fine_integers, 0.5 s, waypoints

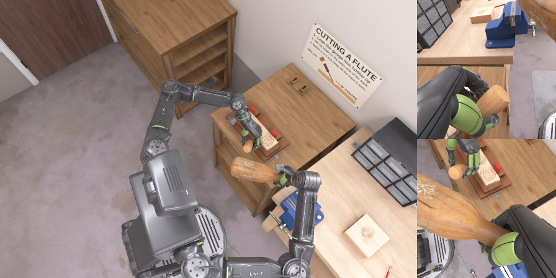R 457 -37 1081, -47 -8 -88, 59 71 -38, 0, tips 15 46 120, 21 51 124, 3 44 121, -12 46 118, -27 55 108. L 453 198 979, -29 -29 -91, -67 74 -2, 32, tips 15 -23 124, 21 -71 125, 4 -69 125, -13 -65 121, -27 -66 109. Base. Camera 95 -264 2278, 14 39 -91, 93 -38 -2
45652,-3696,108132,-9869,-25011,3525,0,1470,4587,12018,2087,5085,12433,344,4423,12094,-1191,4630,11825,-2736,5507,10816,45304,19770,97945,9865,-25665,2416,3203,1457,-2293,12407,2089,-7069,12538,408,-6923,12508,-1280,-6500,12142,-2734,-6612,10892,0,0,0

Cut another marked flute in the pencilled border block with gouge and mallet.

53440,2853,101668,-13439,-24699,2345,0,2147,7601,10293,1787,1588,10132,542,3885,11720,-1190,4632,11823,-2705,5509,10818,45329,19795,97840,9869,-25664,2419,1695,1822,-5893,11002,2036,-4959,11940,389,-5878,12102,-1171,-5918,11976,-2724,-6605,10892,3,11,-1
